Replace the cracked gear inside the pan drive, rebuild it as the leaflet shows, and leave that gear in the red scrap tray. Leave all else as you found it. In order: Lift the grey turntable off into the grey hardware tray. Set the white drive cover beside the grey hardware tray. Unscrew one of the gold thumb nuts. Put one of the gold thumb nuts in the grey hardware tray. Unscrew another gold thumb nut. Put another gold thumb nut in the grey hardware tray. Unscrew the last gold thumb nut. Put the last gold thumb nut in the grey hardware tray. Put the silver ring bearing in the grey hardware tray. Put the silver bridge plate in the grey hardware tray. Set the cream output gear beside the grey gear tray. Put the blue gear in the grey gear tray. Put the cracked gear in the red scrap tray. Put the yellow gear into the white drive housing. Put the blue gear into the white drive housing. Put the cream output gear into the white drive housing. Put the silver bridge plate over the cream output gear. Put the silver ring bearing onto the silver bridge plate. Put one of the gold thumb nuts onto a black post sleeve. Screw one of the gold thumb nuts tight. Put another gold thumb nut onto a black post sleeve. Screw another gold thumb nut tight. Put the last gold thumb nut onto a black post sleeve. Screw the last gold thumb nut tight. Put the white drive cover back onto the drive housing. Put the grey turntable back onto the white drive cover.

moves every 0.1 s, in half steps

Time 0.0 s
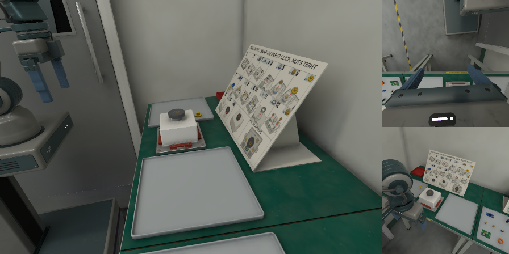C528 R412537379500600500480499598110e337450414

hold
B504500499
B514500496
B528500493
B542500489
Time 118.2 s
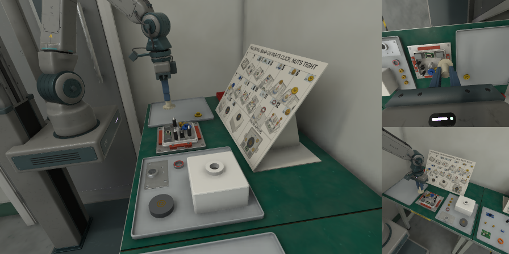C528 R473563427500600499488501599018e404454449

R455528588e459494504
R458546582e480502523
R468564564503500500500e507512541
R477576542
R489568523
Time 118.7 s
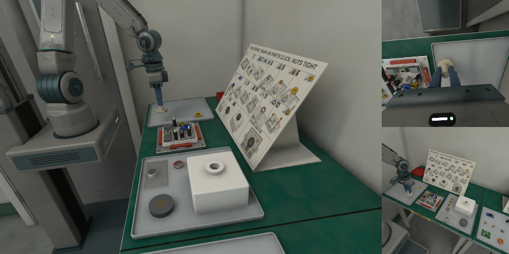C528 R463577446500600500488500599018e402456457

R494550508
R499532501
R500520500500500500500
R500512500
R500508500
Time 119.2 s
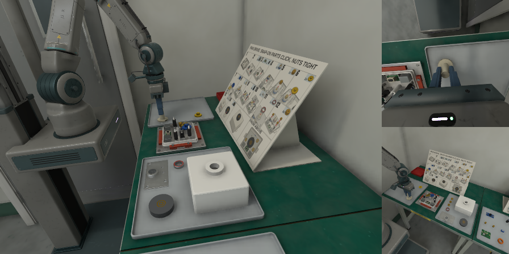C528 R462586447500600500488500599018e408459461

hold
hold
R500502500500500500515
hold
hold
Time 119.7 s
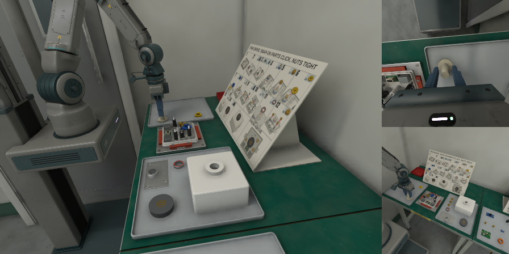C528 R462586447500600500488500599033e409459461

hold
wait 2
R500472500
R503446497500502500500
R510446484500520500500e467486485
R524460467500540500489e492500506
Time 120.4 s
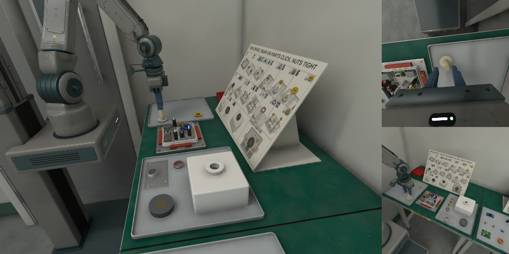C528 R463578446500600500494500600033e403456458

R542472443500560500500
R556478421500572500500
R566486411500578500500
R566492411500578500500
R565500412500578500500e593550522
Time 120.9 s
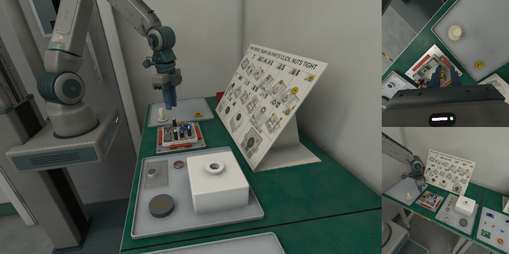C528 R478572426500600501556500583022e417463463

R562506415499576499500e595556515
R548514435499564499500e578550507
R531520455500550500500
R516522479500528500500
R504520493
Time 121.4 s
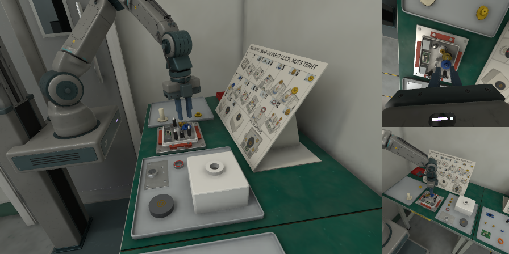C528 R490576410499600500590500543022e436475465

R500514500
R500508500
hold
R499502501
hold
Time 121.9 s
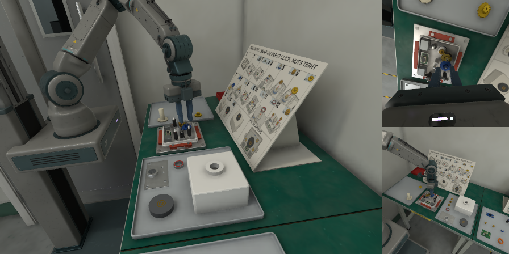C528 R490579410500600500590500543022e437476465

hold
hold
R500510500
R500522500
R500522500
